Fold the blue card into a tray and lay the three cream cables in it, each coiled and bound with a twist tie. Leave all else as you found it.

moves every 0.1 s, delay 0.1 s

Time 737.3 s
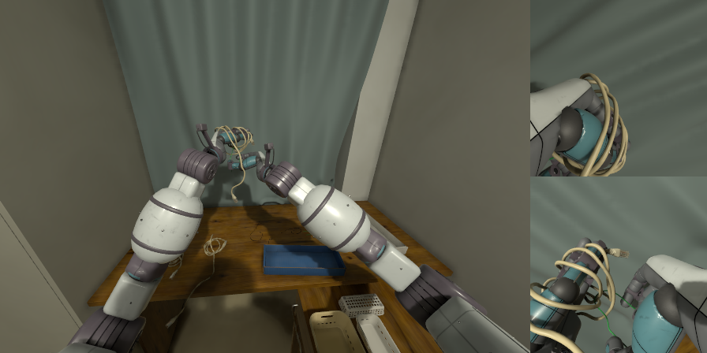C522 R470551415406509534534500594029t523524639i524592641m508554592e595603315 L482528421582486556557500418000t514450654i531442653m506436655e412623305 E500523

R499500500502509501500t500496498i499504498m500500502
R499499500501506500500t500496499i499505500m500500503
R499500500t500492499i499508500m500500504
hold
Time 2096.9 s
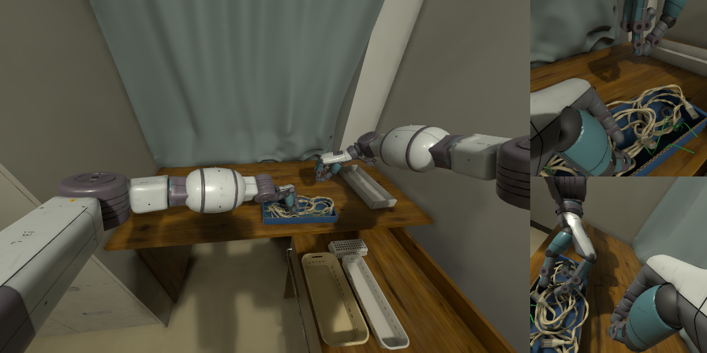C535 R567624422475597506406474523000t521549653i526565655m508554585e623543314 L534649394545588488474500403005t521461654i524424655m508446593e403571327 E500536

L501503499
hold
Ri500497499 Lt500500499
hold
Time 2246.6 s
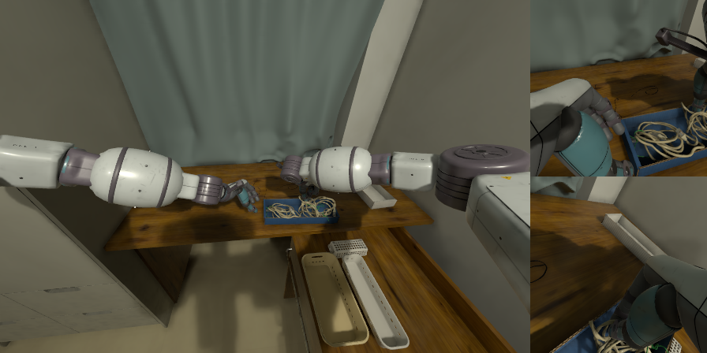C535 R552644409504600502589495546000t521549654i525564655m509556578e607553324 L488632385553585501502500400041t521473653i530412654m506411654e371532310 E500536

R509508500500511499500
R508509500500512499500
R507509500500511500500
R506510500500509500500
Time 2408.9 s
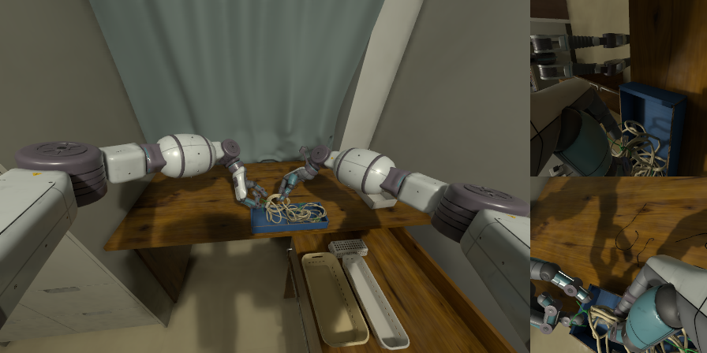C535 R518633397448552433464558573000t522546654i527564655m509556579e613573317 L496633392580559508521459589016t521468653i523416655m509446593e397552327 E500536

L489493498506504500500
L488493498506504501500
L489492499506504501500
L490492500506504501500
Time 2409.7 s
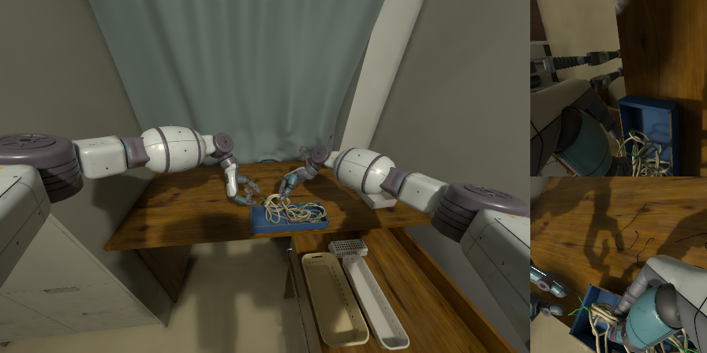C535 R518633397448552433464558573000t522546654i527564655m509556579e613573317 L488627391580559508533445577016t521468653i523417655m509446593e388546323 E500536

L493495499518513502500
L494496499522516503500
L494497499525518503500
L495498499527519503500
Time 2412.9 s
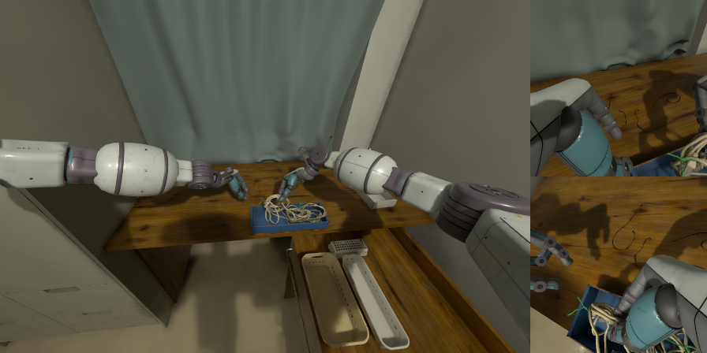C535 R517634397447556436470558576000t522546654i527564655m509556579e616571315 L476632402550587500501500400016t521468653i523417655m509446593e369536309 E500536

R496502494505508491500 L493503499
R496502495505509491500 L494503500
R496502495505508491500 L494503500
R496501495505508491500 L494503500
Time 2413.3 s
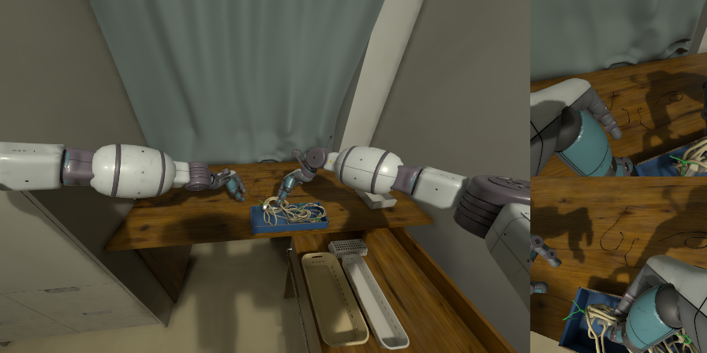C535 R516635395448567447487555582000t522546654i527564655m509556579e620565314 L473633402550587500501500400016t521468653i523417655m509446593e368536308 E500536

R496502494505508491500 L494503499
R495502494505508491500 L494503499
R495504494504508490500 L494503499
R495504494503508490500 L493502500
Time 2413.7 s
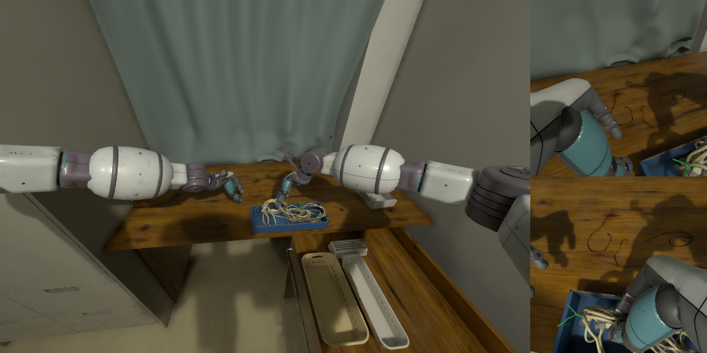C535 R514636393452577458504550587000t522546654i527564655m509556579e622559314 L471635402550587500501500400016t521468653i523417655m509446593e366537307 E500536

R494505494503507490500 L493503500
R494506494503507490500 L493503500
R494507494503507490500 L493503500
R493507494503507490500e486490510 L493503499
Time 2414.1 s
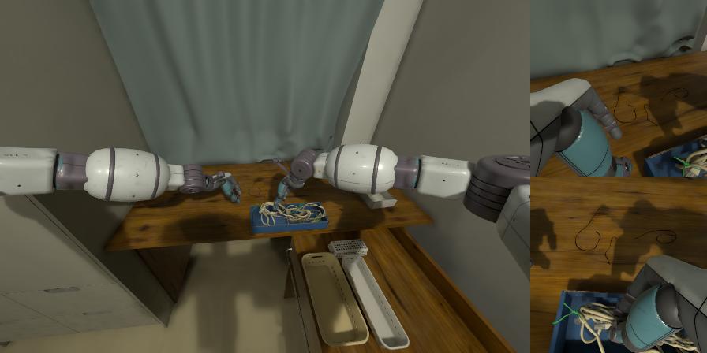C535 R512639391459585467521544587000t522546654i527564655m509556579e619554317 L468636402550587500501500400016t521468653i523417655m509446593e365537306 E500536

R493508493502507491500e484491511 L494503499
R493509494502506491500 L494503499
R493509494501505491500 L495502500
R493509494501504491500 L496502500
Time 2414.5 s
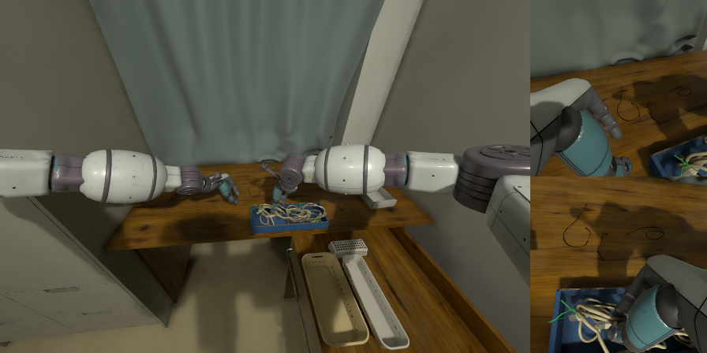C535 R510641389466590473533538586000t522546654i527564655m509556579e613551321 L466637401550587500501500400016t521468653i523417655m509446593e364538305 E500536

R494508495501504492500 L497502500
R494509496501503493500 L497501500
R494509497501502494500 L498501500
R494508497500501494500 Le501496501
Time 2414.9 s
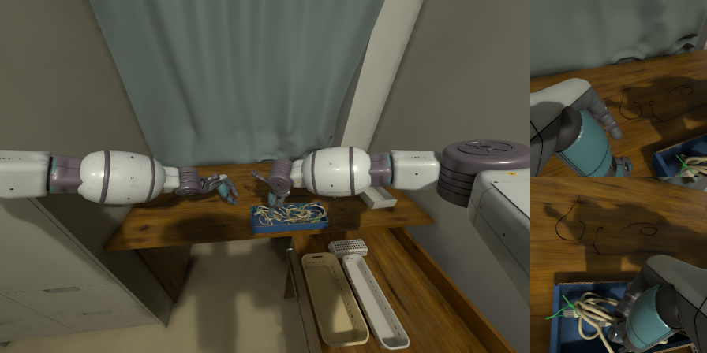C535 R508645387475594476543532584000t522546654i527564655m509556579e606551324 L464638401550587500501500400016t521468653i523417655m509446593e363538304 E500536

R495509497500500495500
R495509497500500495500
R495508497501500495500
R495507497501500495500
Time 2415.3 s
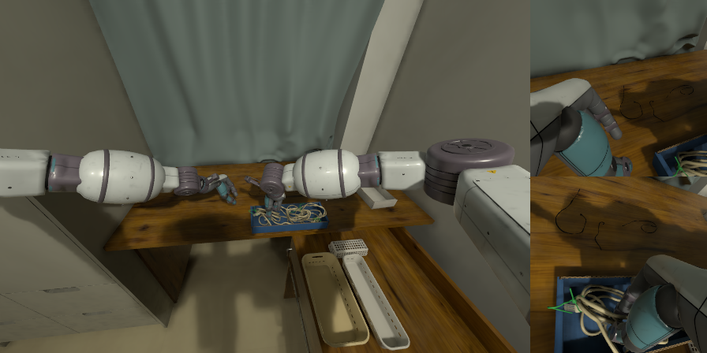C535 R506649385482596477546529584000t522546654i527564655m509556579e601551327 L463638401550587500501500400016t521468653i523417655m509446593e363537304 E500536

R496506498
hold
hold
R501502500
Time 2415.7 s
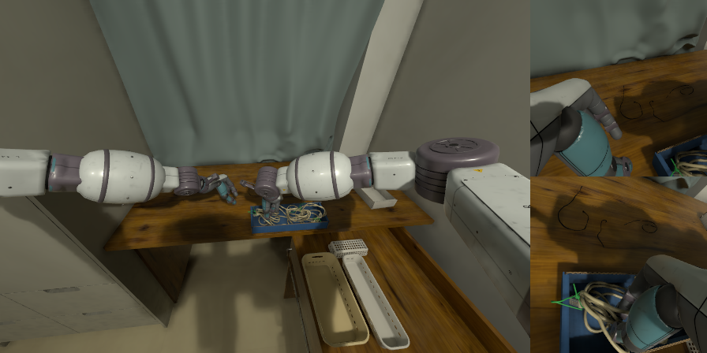C535 R504651385487597478548525584000t522546654i527564655m509556579e597552329 L464638401550587500501500400016t521468653i523417655m509446593e364537304 E500536

hold
Rt501516495
Rt501508497i500494498m500499503
Rt500495499i498510500m500498509
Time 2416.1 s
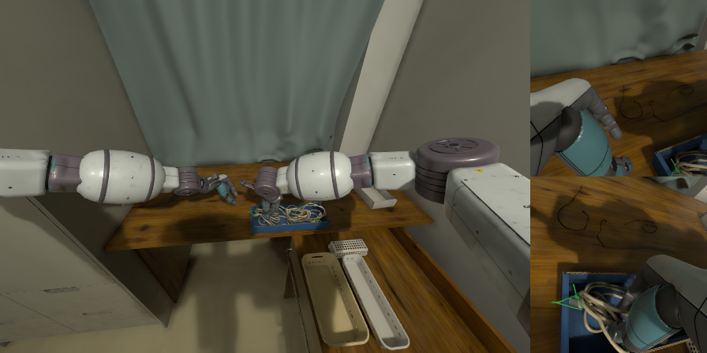C535 R504651385487597478548525584000t522546654i527564655m509556579e597552328 L463638401550587500501500400016t521468653i523417655m509446593e363537304 E500536

Rt500485500i497524502m500499509
Rt500484500i496522500m500500508
Rt500485500i496523499m500500507
R501503500t499490499i496517498m500500503
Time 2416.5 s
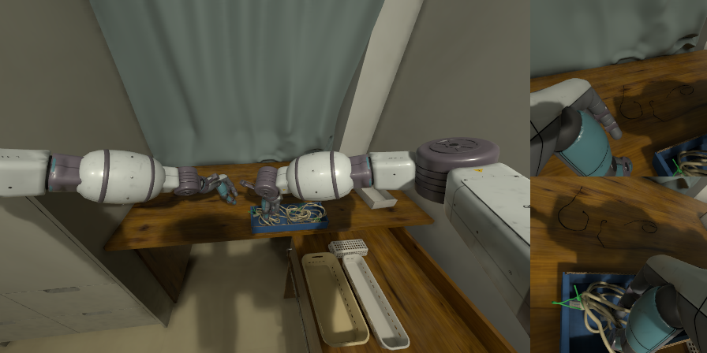C535 R504651385487597478548525584011t522535653i524577655m509554588e597551328 L464638401550587500501500400016t521468653i523417655m509446593e363537304 E500536

Rt500493499i497514499m500500503
Ri498509500m500500502
Rt500498500i500498501
R501499500t500500501i501493502
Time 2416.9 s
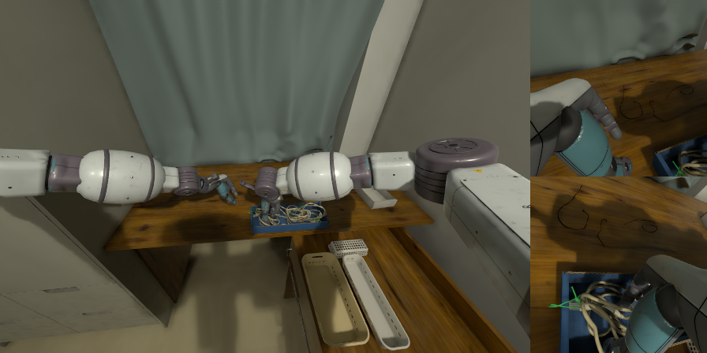C535 R504651384487597478548525584029t522525652i521595653m509554592e597552328 L463638401550587500501500400016t521468653i523417655m509446593e363537304 E500536

R501499501t499501501i501491501m500501501
Rt499502501
Rt499502501
R501500500t500503500
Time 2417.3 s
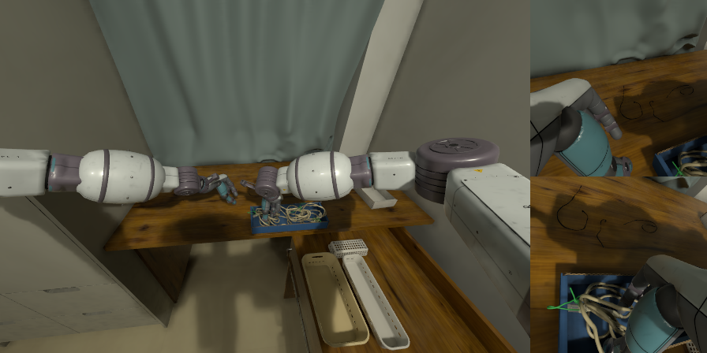C535 R505651385487597478548525584025t521526653i522587655m509554594e597552328 L463637401550587500501500400016t521468653i523417655m509446593e363537304 E500536

R501500501
Rt500502500m499500500
Rm500500499
R501500500t500501500i500499500
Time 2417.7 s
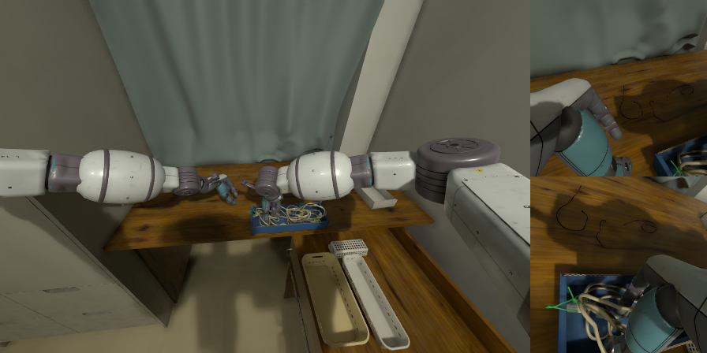C535 R505651385487597478548526584022t521529653i523587655m509555594e597552328 L463638401550587500501500400016t521468653i523417655m509446593e363537304 E500536

R501500501t501506499i501494499m500500497
Rt501510498i501490498m500499496
R500500501t501507499i501494499
R500499500t500502500i500498500m500500496
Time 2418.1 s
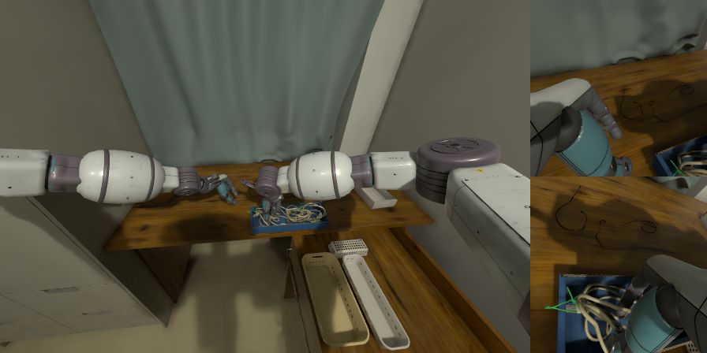C535 R505651385487597478548526584014t522534653i523581654m508554591e597552328 L463638401550587500501500400016t521468653i523417655m509446593e363537304 E500536

R500495500t499493501i499508501m500500503
R501491500i499507501m500500503
R501488501i499506501m500500503
R500488500m500501502
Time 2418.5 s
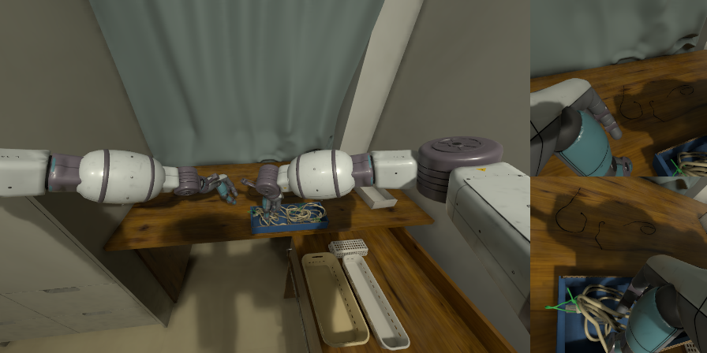C535 R505649385487597478548525584017t521532653i523584654m509554591e598550328 L464638401550587500501500400016t521468653i523417655m509446593e363537304 E500536

R499488500
R499488500m500500501
R500488500
R500488500
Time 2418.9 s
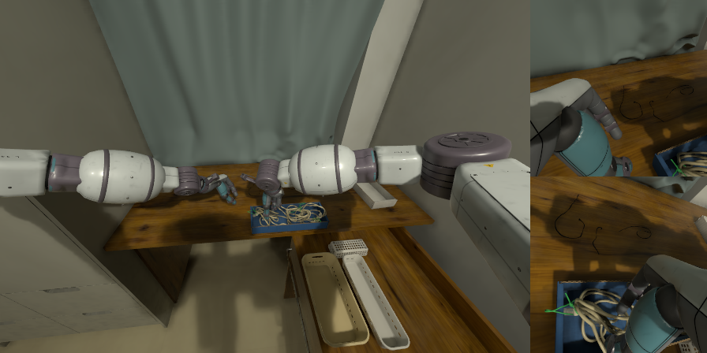C535 R505644386487597478548525584020t521530653i523586655m509555593e599548328 L463638401550587500501500400016t521468653i523417655m509446593e363537304 E500536

R500488500
R500488500
R500489500
R500490500
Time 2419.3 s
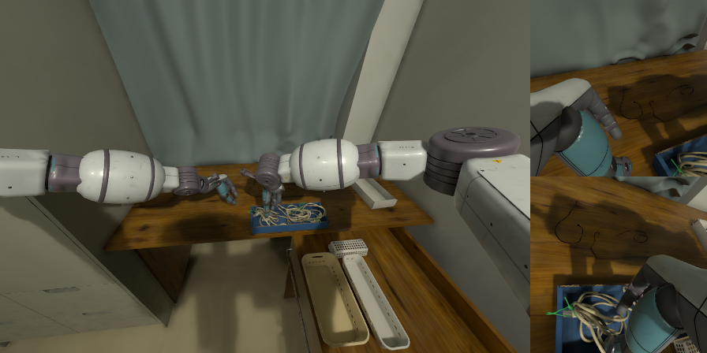C535 R505639385487597478548525584020t521530653i523586655m509554593e599545328 L463638401550587500501500400016t521468653i523417655m509446593e363537304 E500536

R500493500
hold
hold
hold
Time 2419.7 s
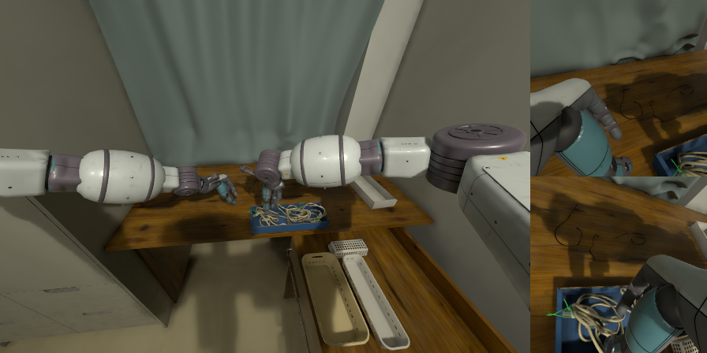C535 R505636385487597478548526584020t521530653i523586655m509554593e600544327 L463638401550587500501500400016t521468653i523417655m509446593e363537304 E500536

R510492504
R520483507e514487493
R527479509
R527482508 L502498500
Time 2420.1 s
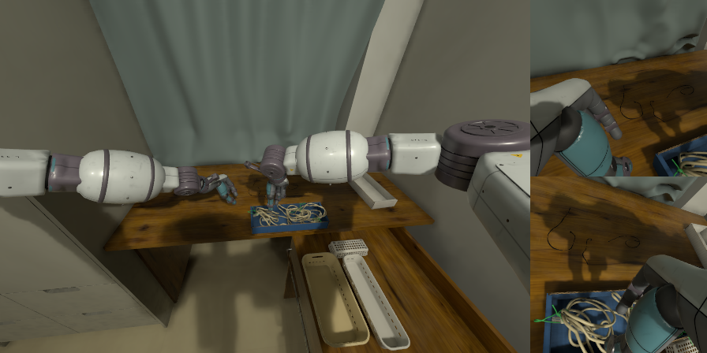C535 R511631387487597478548525584020t521530653i523586655m509554593e603542326 L464638401550587500501500400016t521468653i523417655m509446593e364537304 E500536

R529486507 L503499500
R530488508 L504496501
R534492507 L506495502
R536494506 L508494502
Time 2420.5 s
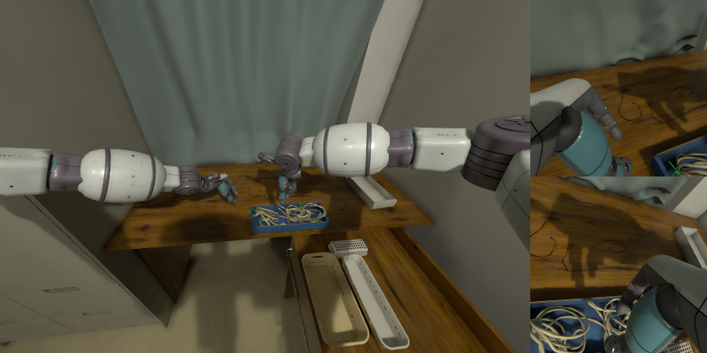C535 R523626391487597478548526584020t521530653i523586655m509554593e612538321 L465637401550587500501500400016t521468653i523417655m509446593e364536305 E500536

R537494506 L509493502
R537495506 L509492502
R537496506e520495485 L508492502
R537496506 L508493502
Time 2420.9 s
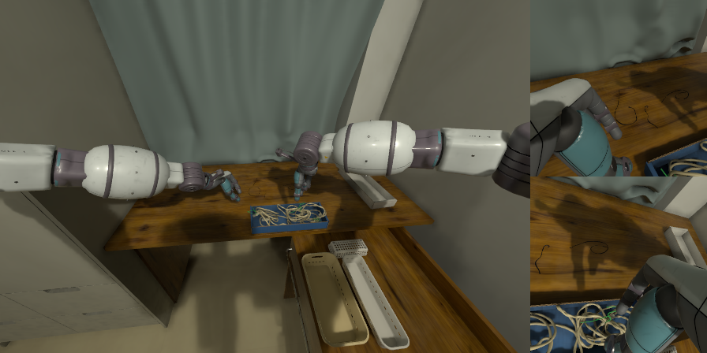C535 R538624393487597478548526584020t521530653i523586655m509554593e621537315 L468634402550587500501500400016t521468653i523417655m509446593e365535306 E500536

R537495506 L508493502
R537497505 L508494502
R537496506 L509493502
R537495506 L509492502
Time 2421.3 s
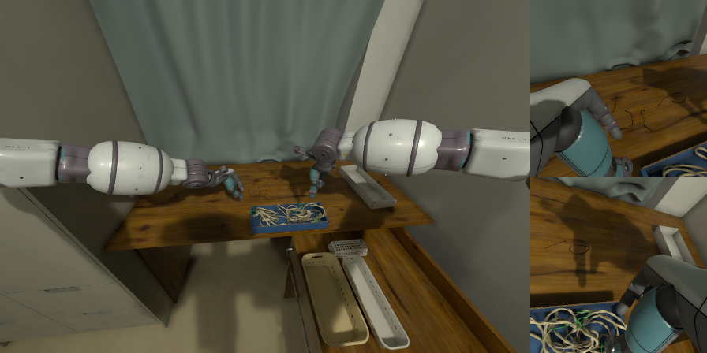C535 R552622395487597478548526584020t521530653i523586655m509554593e630537308 L471631403550587500501500400016t521468653i523417655m509446593e367534308 E500536

R537495506 L508493502
R535496506 L507494502
R522497504 L505496502
hold
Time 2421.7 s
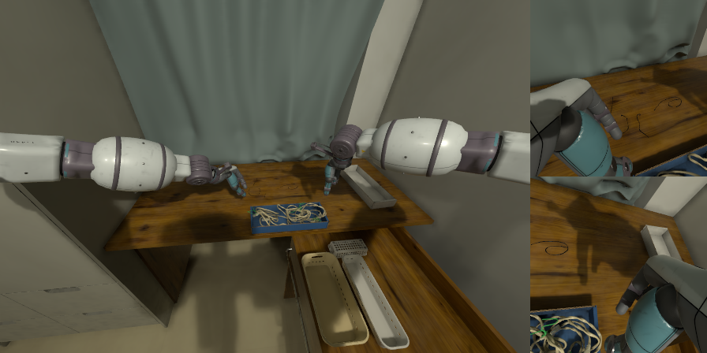C535 R567620398487597478548526584020t521530653i523586655m509554593e637537302 L475628404550587500501500400016t521468653i523417655m509446593e369533309 E500536

R500500500
L499500500
hold
hold
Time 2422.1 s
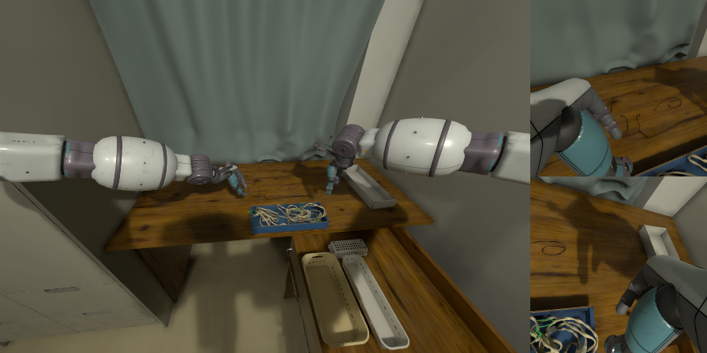C535 R570620398487597478548526584020t521530653i523586655m509554593e638537301 L475628404550587500501500400016t521468653i523417655m509446593e370532309 E500536

hold
R500499500 L501499500
hold
L500500500
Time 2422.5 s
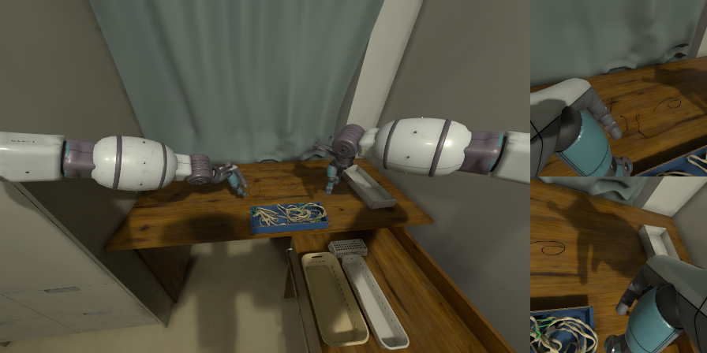C535 R569620398487597478548525584020t521530653i523586655m509554593e638537301 L475628404550587500501500400016t521468653i523417655m509446593e369532309 E500536

hold
hold
R498503500502496499500t500503500i500497500e501497499 L500505491t500497500i501504500e495503497
R496506500504493499500t500502500i500498500 L499510482t500496500i501506500e490510493
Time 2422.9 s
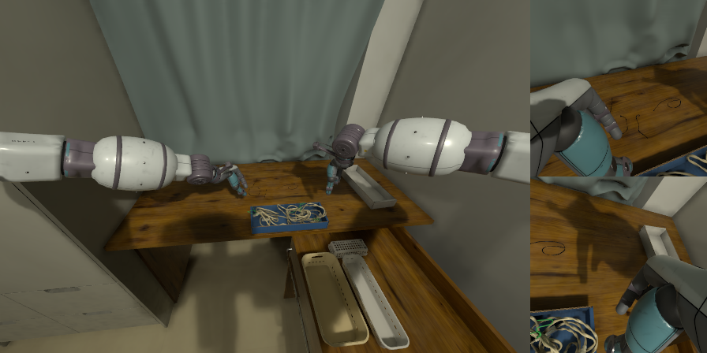C535 R569620398487597478547525584020t521530653i523586655m509554593e638537301 L475628404550587501501500400016t521468653i523417655m509446593e370532309 E500536

R494507499506492498500t501506499i501494499m500500498 L499514477e488515491
R493506499506492498500t500502500i500498500m500501500 L498512478t500496500i500505500
R494507499506492498500m500500501 L499514477t500497500i500505500
R495509499506492499500t500504499i500496499m500500499 L499516477t500497500i501505500
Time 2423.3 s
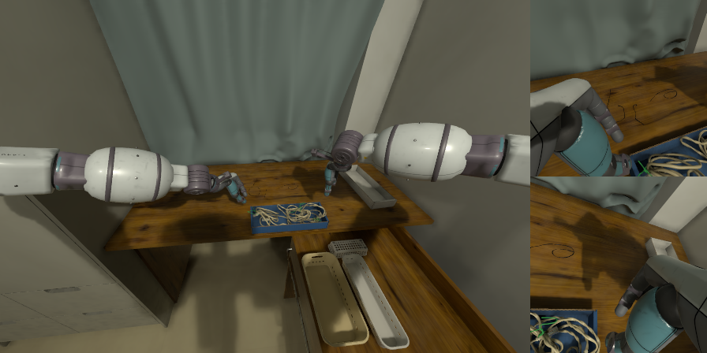C535 R568622398492598484539518590014t522534653i523582654m509554592e639537300 L475632396550587501501500400009t522464653i524422655m509446593e365537306 E500536

R495507500506492499500t500501500i500499500m500500501 L500514479t500496500i501506500
R494507500506492499500t500503499i500497499m500500499 L500513480i501505500
R494508500505493499500t500498501i500502501m500500501 L500514482t499496500i500505500e494511494
R494508499505493498500t500501500i500499500 L500514485t499496500i500506500
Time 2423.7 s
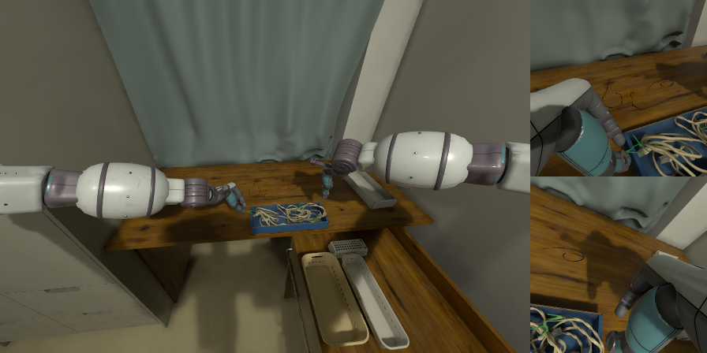C535 R565626398496600492527508596011t522536652i523580654m509554592e640539299 L475639386550587501501500400001t522459653i525430655m509446593e360544302 E500536

R494507499505493498500t500505499i500495499m500500498 L501515489t500496500
R494508500505494499500t500499500i499500500m500500501 L501516492t500496500
R493508500504494500500t500498501i500502501m500500501 L502516495t500496500
R492508499504494499500 L502516498t500496500i500501500
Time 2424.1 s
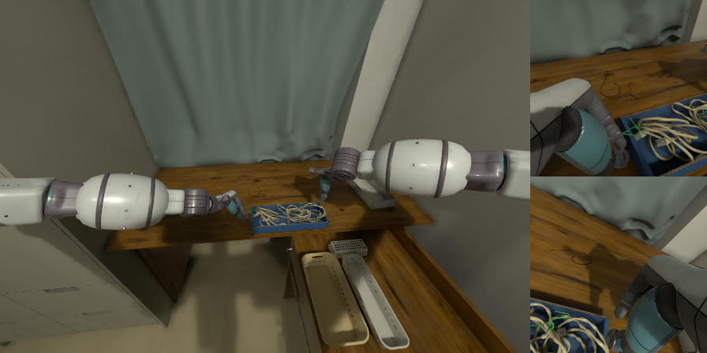C535 R563629399499600499518501598009t522537652i523579654m509554592e641541298 L475645381550587501501500400000t521454653i525435655m509446593e359549300 E500536

R493508499504495499500i500501500 L502516499t500496500
R493508499504496499500 L503515500t500495500e504509504
R495506500503497500500 L504512500t501497499i501505499m500500499
R497504500501498500500 L504511501m500500497
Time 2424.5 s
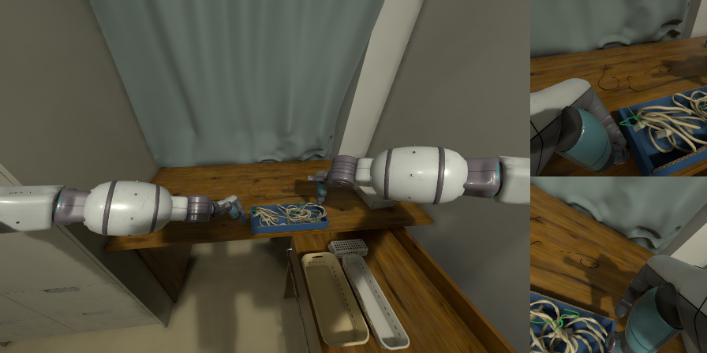C535 R560632398500600504511496599013t521535654i523581655m509554593e641543298 L476651381550587500501500400000t521451654i525434656m509446593e360554301 E500536

R499501500501499500500 L504508501i501505499m500500496
L504507500t500497499i500502499
L503504500t500496499i500502499m500500498
Lt500495499i500503499m500500498
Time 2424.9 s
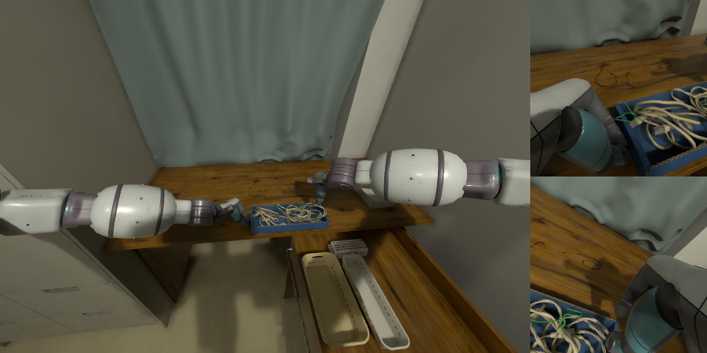C535 R559633398500600506510494599013t521535654i523581655m509554593e641544298 L478655381550587500501500400000t521452653i525436655m509446589e362557302 E500536

Lm500500497
hold
hold
Lm500500499
Lt501497499i501504499
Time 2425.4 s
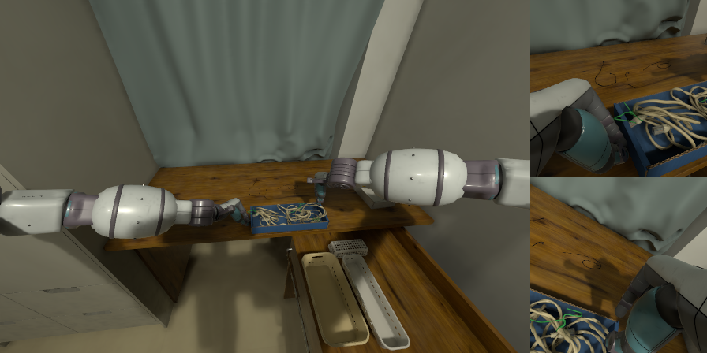C535 R559633398500600506510494599013t521535654i523581655m509554593e641544298 L478655381550587500501500400000t521451653i525435655m509446586e362557302 E500536

Lt500497499
hold
Lt500497499
Lt500498499i500503499
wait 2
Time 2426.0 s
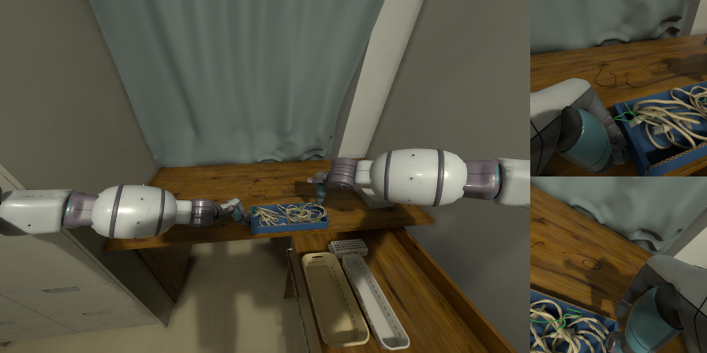C535 R559633398500600506510494599013t521535654i523581655m509554593e641544298 L478655381550587500501500400000t521452653i525436655m509446586e362557302 E500536

Lt500498499i501500500m500500501
Li500499500m500500502
Lm500500503
Lt500497499i500500499m500500502
hold
Lm500500499
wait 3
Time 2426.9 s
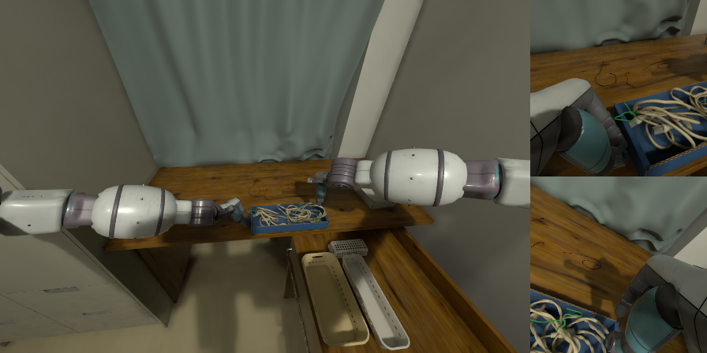C535 R559633398500600506510494599013t521535654i523581655m509554593e641544298 L478655381550587500501500400000t521454653i526438654m509446588e362557302 E500536

hold
Li500498501m500500499
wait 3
R501506502
R501512503 Lm500500499
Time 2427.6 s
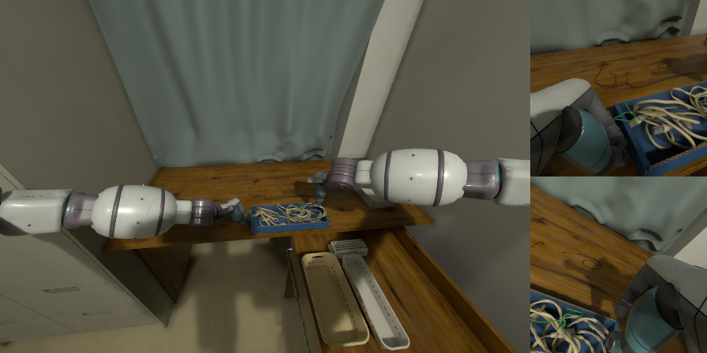C535 R559633398500600506510494599013t521535654i523581655m509554593e641544298 L478655381550587500501500400000t521453653i526436655m509446587e362557302 E500536

R501516503
R502515503
R502513503 L499500500i500501499
R500512501
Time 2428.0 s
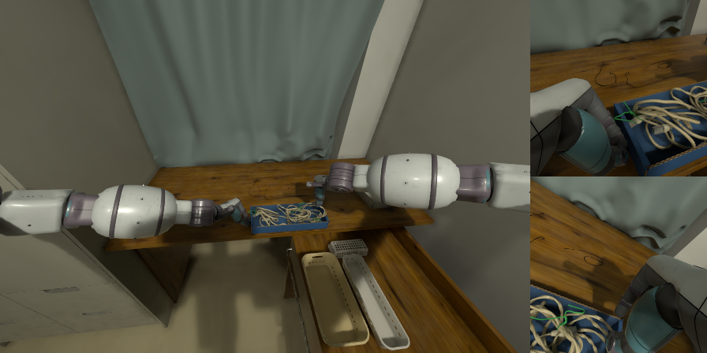C535 R559637399500600505510495599013t521535654i523581655m509554593e640546299 L478655381550587500501500400000t521453653i526436655m509446586e362557302 E500536

R500511500e497502503
R500510500 Li500499500
R500510501
R500510500 Li500498500
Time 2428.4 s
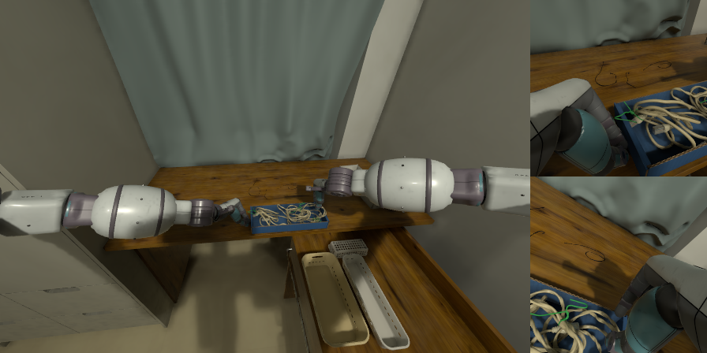C535 R560643400500600506510494599013t521535654i523581655m509554593e639548300 L478655381550587501501500400000t521454653i526438654m509446586e362557302 E500536

R500506500
hold
Li500498500
Rt500503500i500499500 L500500500t500497498
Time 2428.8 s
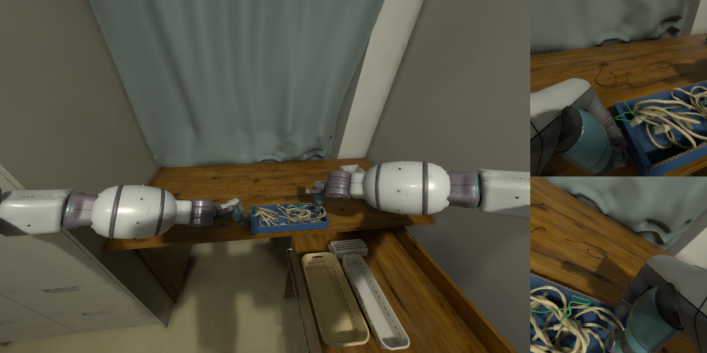C535 R560646400500600506510494599013t521535654i523581655m509554593e639549300 L478655381550587500501500400000t521454653i526438654m509446586e362557302 E500536

Rt500506500i500496501 Li500497500
R500501500i500496500
Rt500506500i501495500 Lt500497499
Rt500505500i501493500
Rt500505500i501495500
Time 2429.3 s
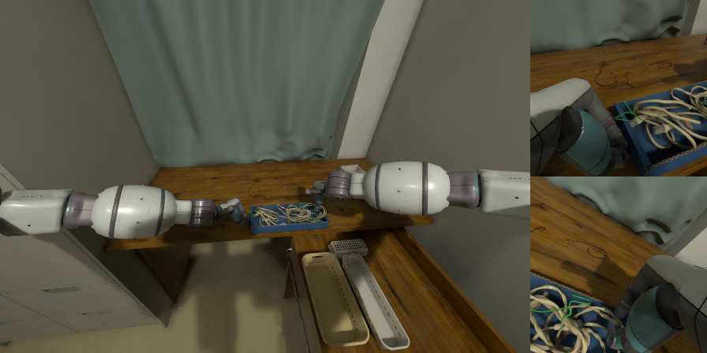C535 R560646400500600506510494599006t522540654i523578655m509554593e639549300 L478655381550587500501500400000t521454652i526438654m509446586e362557302 E500536

Rt500505500i501494500
Rt500505500i501494500
Rt500505500
Rt500507499i500493499
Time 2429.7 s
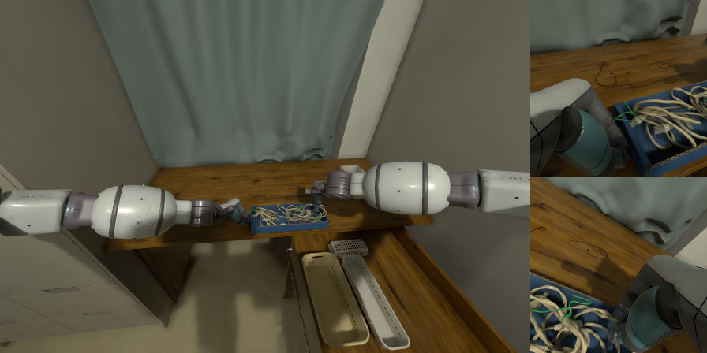C535 R560646400500600506510494599000t521545654i525571656m509554593e639549300 L478655381550587500501500400000t521455652i526438654m509446586e362557302 E500536

Rt500508499i501492498
Rt500505499i500496499
Rt501510497i501491497m500500498
Rt501515495i502485495m500499496
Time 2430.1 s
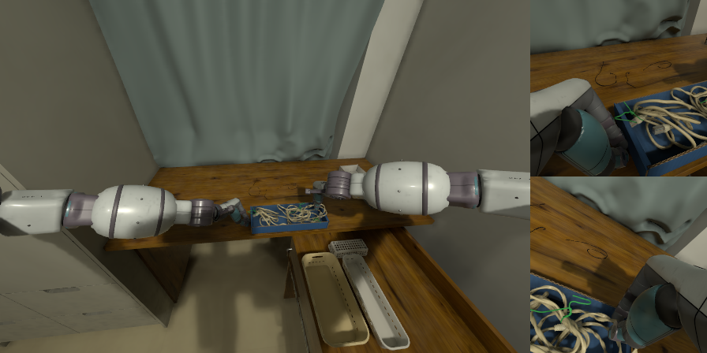C535 R560646400500600506510494599000t521547655i524569656m509554593e639549300 L478655381550587500501500400000t521455652i526438654m509446586e362557302 E500536

Rt502519494i503482494
Rm500500496
R500500499m500500496
R500500499i503483494m500500496
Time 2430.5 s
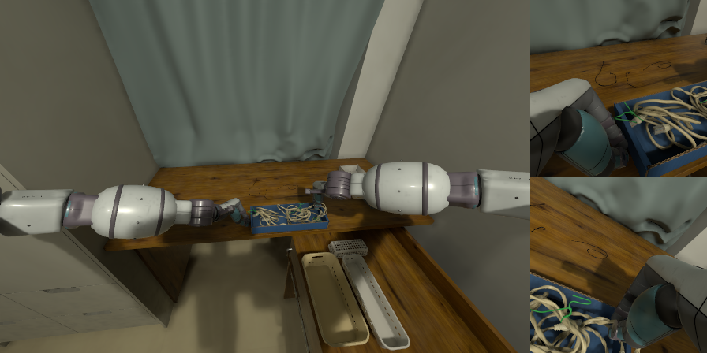C535 R560646400500600506510494599000t521548654i525567656m509554589e639549300 L478655381550587500501500400000t521455652i526438654m509446586e362557302 E500536

R500501499m500500496
Rm500500496
R500501499m500500496
Rm500500496
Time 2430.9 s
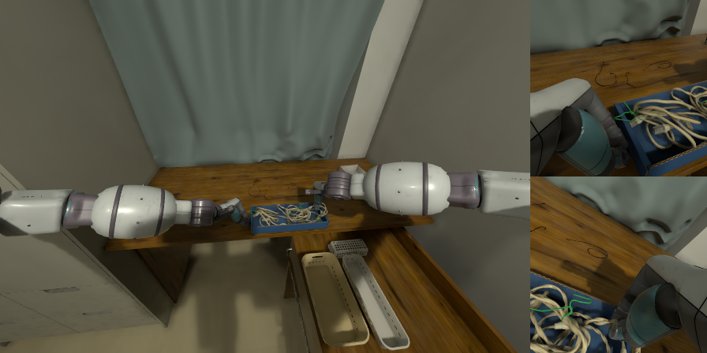C535 R560646399500600506510494599000t521548654i525567656m509554584e639550300 L478655381550587500501500400000t521455652i526438654m509446586e362557302 E500536

Rm500501497
hold
R500501499m500502498
hold
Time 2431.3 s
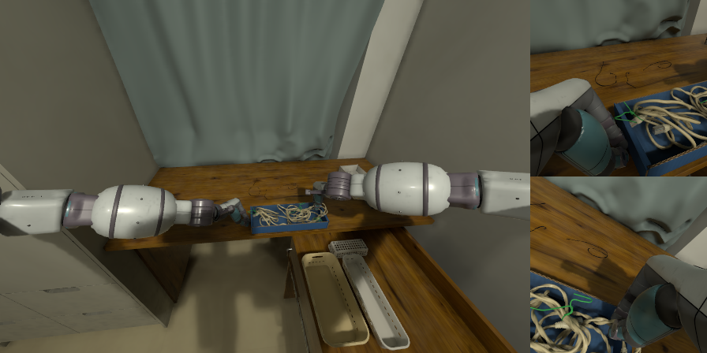C535 R560646399500600506510494599000t521548654i525567656m509555580e639550300 L478655381550587500501500400000t521455652i526438654m509446586e362557302 E500536

hold
hold
R501501499
hold
hold
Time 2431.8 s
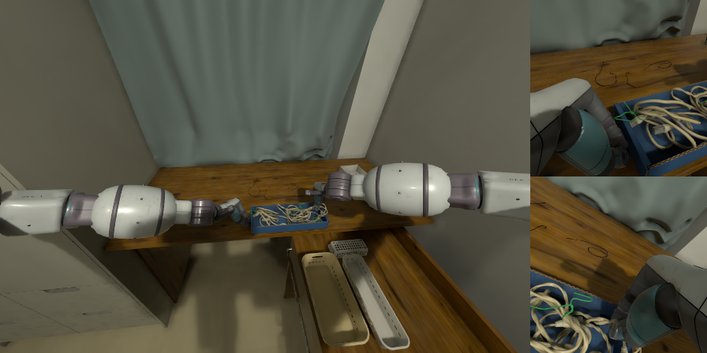C535 R560647399500600506510494599000t521548654i525567656m509556578e639550300 L478655381550587500501500400000t521455652i526438654m509446586e362557302 E500536

hold
R496501500499500503500
R493502499499500506500
R492502498500500507500
R492502497500500507500
